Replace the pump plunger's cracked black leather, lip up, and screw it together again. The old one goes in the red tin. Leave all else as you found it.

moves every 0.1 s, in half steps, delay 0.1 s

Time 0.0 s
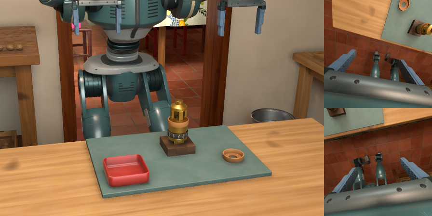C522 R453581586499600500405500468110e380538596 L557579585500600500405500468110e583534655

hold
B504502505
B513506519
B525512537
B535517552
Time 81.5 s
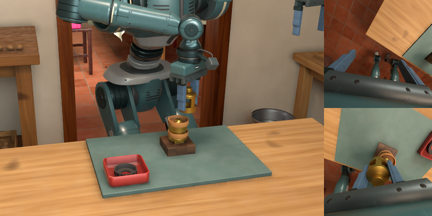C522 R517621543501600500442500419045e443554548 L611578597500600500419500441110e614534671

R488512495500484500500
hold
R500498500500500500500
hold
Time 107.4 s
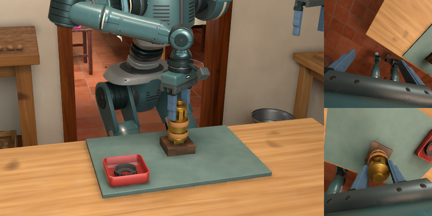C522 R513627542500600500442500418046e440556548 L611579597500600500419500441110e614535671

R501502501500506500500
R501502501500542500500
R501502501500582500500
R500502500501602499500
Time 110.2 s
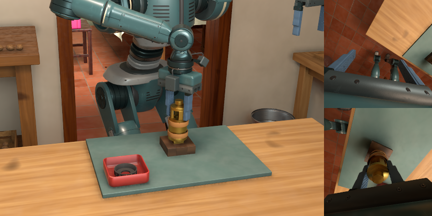C522 R513627541499600500575500434045e441551549 L611578597500600500419500441110e614535671

R503502503500598497510
R503502503501566499500
R500502500
hold
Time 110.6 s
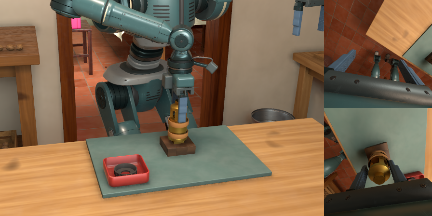C522 R513627542500600500521500402055e442550549 L611579597500600500419500441110e614535671

hold
hold
R500480500500492500540
R500458500500486500540
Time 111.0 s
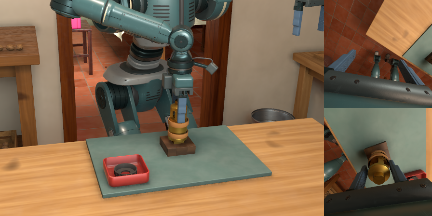C522 R513627542500600500519500402055e442550549 L611579597500600500419500441110e614535671

R500434500499482499540
R498418504500480500540e488466511
R492408512500482500536e484462515
R482408525500482500500
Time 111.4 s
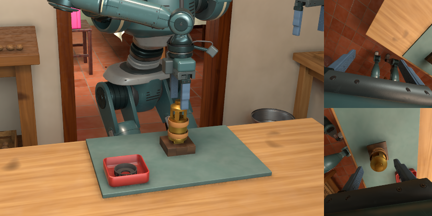C522 R513614542500600500531500405083e439545551 L611579597500600500419500441110e614534671

R471424540500482500500
R465442548499482501500
R468464542500482503500
R477482531501482501500
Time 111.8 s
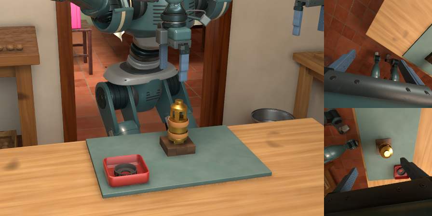C522 R507598550501600499544499410110e432540555 L611579597500600500419500441110e614535671

R489494518
R497498506
hold
hold
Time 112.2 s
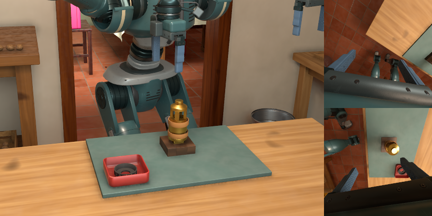C522 R504595554500600500551500414110e429540556 L611579597500600500419500441110e614535671

hold
hold
R500502500
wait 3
R509514486500482500470
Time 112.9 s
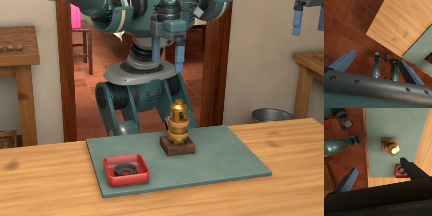C522 R504595554500600500551500414110e429540556 L611579597500600500419500441110e614535671

R520530471500466500500
R529548458500460500500
R532562452500462500500
R529582458499462499500e536522483
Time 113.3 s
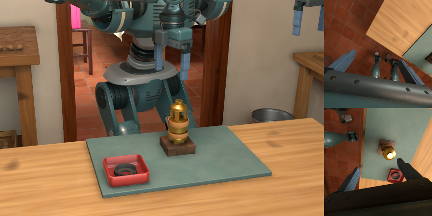C522 R508601548500600500567500426090e433543553 L611579597500600500419500441110e614534671

R523592466499460499478
R512586481497460500500
R505572493497462500500
R501550499500462500500
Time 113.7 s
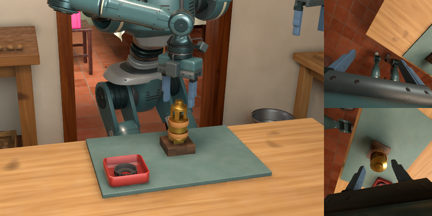C522 R513620541500600500586500448062e440549550 L611579597500600500419500441110e614534671

R500532500500464500500
R500516500499478499500
R500504500499492499500
hold
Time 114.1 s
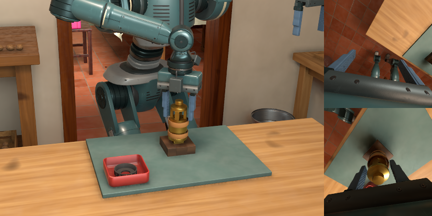C522 R513628541500600500596500471059e441553549 L611579597500600500419500441110e614534671

hold
hold
hold
R500500500500500500475
hold
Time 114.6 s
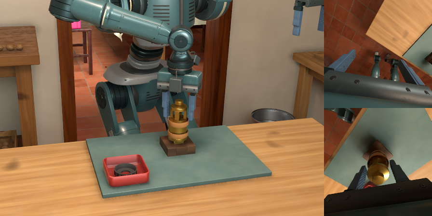C522 R513627541500600500596500471059e441553549 L611579597500600500419500441110e614534671

hold
hold
hold
hold
R500500500500522500500
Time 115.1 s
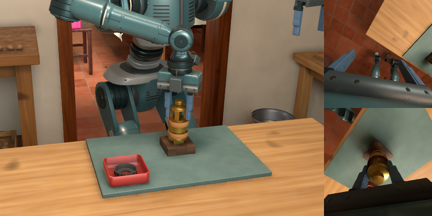C522 R513627541500600500596500471045e441553549 L611579597500600500419500441110e614534671

R500500500501560499500
R499500499501590499500e501492501
R499500499500600497500
R499500499499600499500
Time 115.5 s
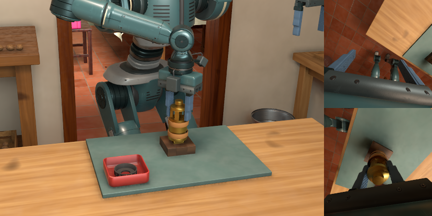C522 R513627542500600500579501439045e441552549 L611579597500600500419500441110e614534671

R499502499500598500500
R499502499501578499510
R499502499500542500500
hold
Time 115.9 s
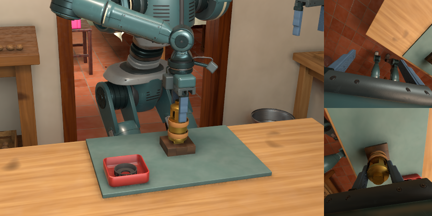C522 R513627541500600500525500403051e441551549 L611579597500600500419499441110e614534671

hold
hold
hold
R500480500500494500540
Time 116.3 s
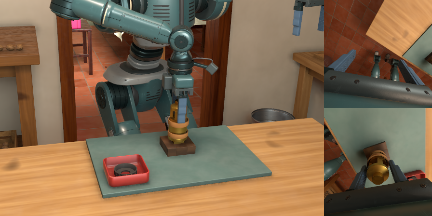C522 R513628541500600500520500402055e441551549 L611579597500600500419500441110e614534671

R499456501500486500540
R500434503500482500540
R498420504500480500540e488466511
R492408512500480500533
